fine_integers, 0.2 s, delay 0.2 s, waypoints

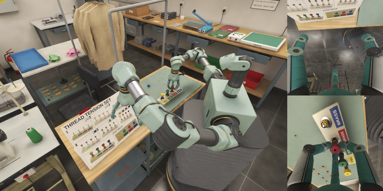R 323 -341 891, 0 0 -100, -9 100 0, 22, tips 0 -18 146, 16 9 146, -16 10 146. L 503 214 1125, 0 0 -100, -9 -100 0, 142, tips 0 82 147, 71 -41 147, -71 -41 147. Base. Camera 306 666 1664, 20 -73 -66, -97 -24 -3
32282,-34127,89082,-1486,31374,74,2176,0,-1838,14561,1642,943,14607,-1648,1008,14561,50273,21398,112506,-31380,1448,25,14210,0,8200,14657,7109,-4105,14653,-7109,-4105,14653,0,0,0

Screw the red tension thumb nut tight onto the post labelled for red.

32282,-34191,89174,8546,30222,74,782,0,-1009,14191,311,385,13995,-543,303,13967,50274,21417,112505,-31409,1475,14,14210,0,8202,14656,7109,-4105,14653,-7109,-4105,14653,-15,-41,-1
